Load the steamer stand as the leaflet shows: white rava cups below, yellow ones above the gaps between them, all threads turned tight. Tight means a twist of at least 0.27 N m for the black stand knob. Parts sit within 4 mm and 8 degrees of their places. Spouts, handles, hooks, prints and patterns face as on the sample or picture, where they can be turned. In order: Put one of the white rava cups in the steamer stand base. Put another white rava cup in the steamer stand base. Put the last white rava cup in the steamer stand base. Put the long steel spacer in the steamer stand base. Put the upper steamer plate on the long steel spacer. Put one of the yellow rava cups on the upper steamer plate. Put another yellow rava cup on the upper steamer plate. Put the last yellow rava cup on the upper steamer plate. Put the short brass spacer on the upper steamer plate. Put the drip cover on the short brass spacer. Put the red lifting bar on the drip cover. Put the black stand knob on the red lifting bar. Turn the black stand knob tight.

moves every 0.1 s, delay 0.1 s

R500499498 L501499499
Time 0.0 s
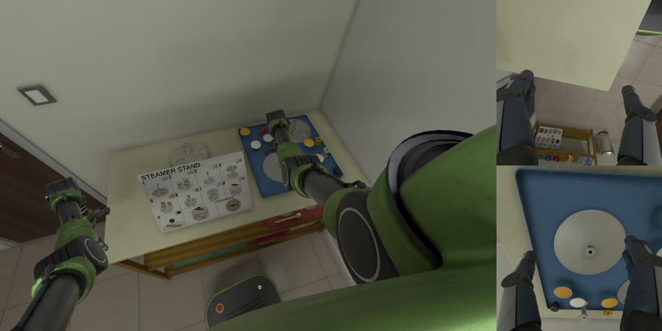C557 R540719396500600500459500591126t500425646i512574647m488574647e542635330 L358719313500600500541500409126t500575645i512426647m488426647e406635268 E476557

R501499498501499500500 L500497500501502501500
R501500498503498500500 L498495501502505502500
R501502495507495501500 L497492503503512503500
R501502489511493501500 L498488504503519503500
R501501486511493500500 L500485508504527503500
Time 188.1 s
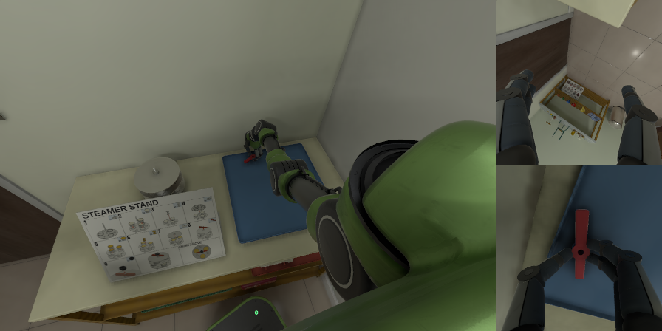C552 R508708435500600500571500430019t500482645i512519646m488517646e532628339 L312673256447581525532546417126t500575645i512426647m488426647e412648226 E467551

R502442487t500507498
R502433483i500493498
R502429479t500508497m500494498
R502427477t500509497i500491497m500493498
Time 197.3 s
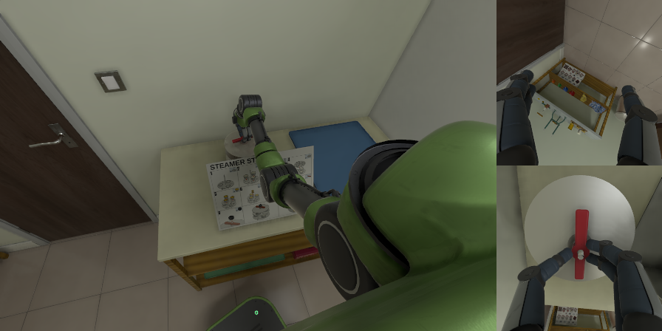C552 R498675435502600499549498413018t500482645i512518646m488516646e527627337 L313672257448581525531546417126t500575645i512426647m488426647e413647227 E467551

R501500499t500500499i500501500m500501500
Rt500499499i500502500m500502500
Rt500498500i500503500m500503500
Rt500497500i500503500m500503500
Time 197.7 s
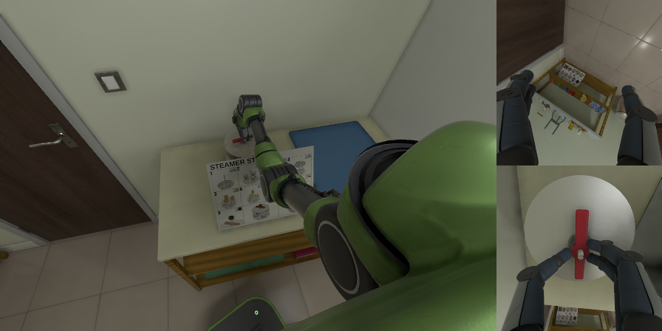C552 R498675435502600499549498413021t500481645i512520646m488518646e527627337 L313672257448581525531546417126t500575645i512426647m488426647e413647227 E467551

hold
Rt500498500m500503500
Rt500498500
R501497499
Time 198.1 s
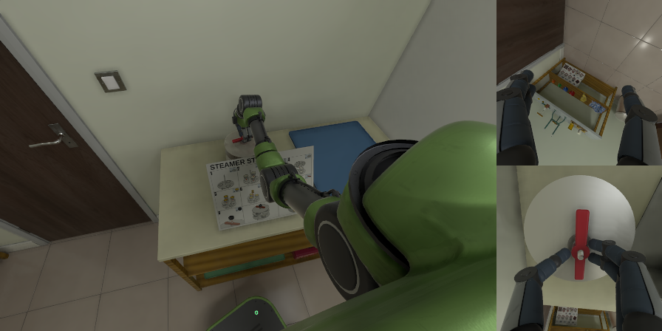C552 R498675435502600499549498413026t500478645i512522646m488520646e527627337 L313672257448581525531546417126t500575645i512426647m488426647e413647227 E467551

R501491499
R503484499
R513478498
R526475497500501500500
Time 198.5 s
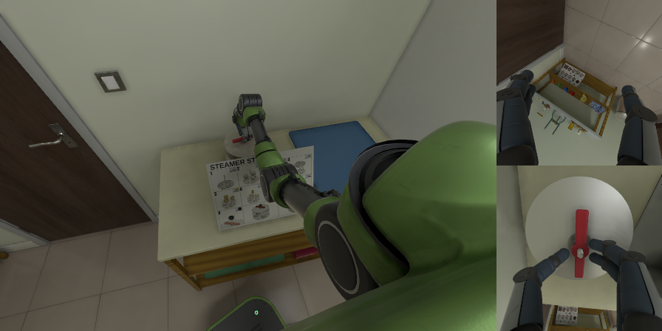C552 R498673435502600499549498413028t500477645i512522646m488522646e527627337 L313672257448581525531546417126t500575645i512426647m488426647e413647227 E467551

R544479496500503500500
R559485495500505500500
R569493494500507500500m500501500
R573497494500508500500
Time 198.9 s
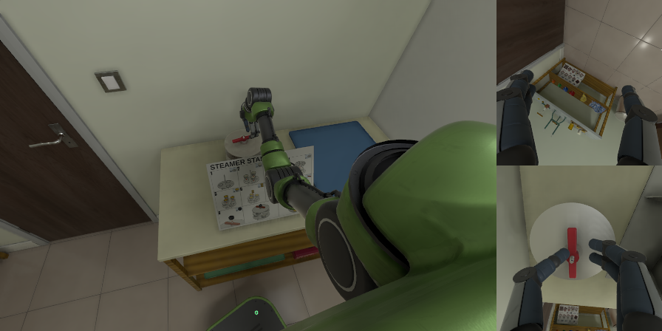C552 R512667434502600499546499411028t500477645i512522646m488522646e534630335 L313672257448581525531546417126t500575645i512426647m488426647e413647227 E467551

R574500493500509500500
R574501494500509500500
R574501494500509500500
R575502494500510500500
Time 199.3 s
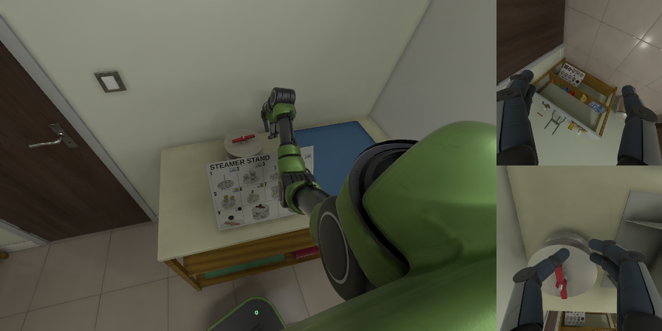C552 R531667433501600499538499408029t500477645i512522646m488523646e541632333 L313672257448581525531546417126t500575645i512426647m488426647e413647227 E467551

R575502494500510500500
R575502493500510500500
R574502493500510500500
R574502493500511500500
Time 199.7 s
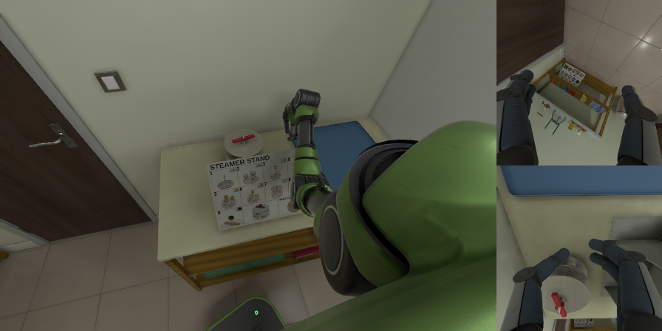C552 R557667431501600499527499404029t500477645i512522646m488523646e552633331 L313672257448581525531546417126t500575645i512426647m488426647e413647227 E467551

R575502494501510500500
R575502494501510500500
R574502494501510500500
R574502493500509500500
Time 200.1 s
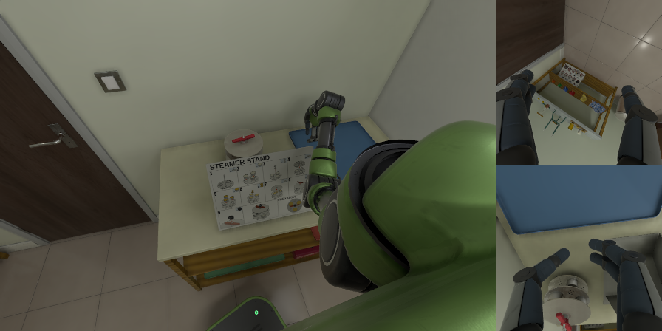C552 R580668430500600500516500401029t500477645i512522646m488523646e561632331 L313672257448581525531546417126t500575645i512426647m488426647e412647227 E467551

R573504493500509500500
R572505493501508500500
R565508494501507500500
R556510494501505500500
